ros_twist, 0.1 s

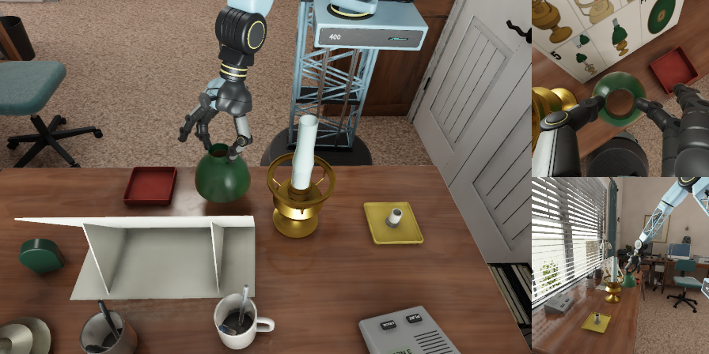R 643 -379 186, 33 -21 -92, -53 -85 0, 50, tips 0 -38 176, 30 95 176, 0 35 178, -30 94 176. Camera 1240 -246 754, -66 -2 -75, -4 100 1

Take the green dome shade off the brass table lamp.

twist: {linear: {x: 0.002, y: -0.005, z: -0.140}, angular: {x: 0.00, y: 0.00, z: 0.00}}
gripper: {position: 0.035}
thumb: {thumb_x: 0.000, thumb_y: 0.000, thumb_z: 0.000}
index: {index_x: 0.000, index_y: 0.000, index_z: 0.000}
middle: {middle_x: 0.000, middle_y: 0.000, middle_z: 0.000}
ring: {ring_x: 0.000, ring_y: 0.000, ring_z: 0.000}
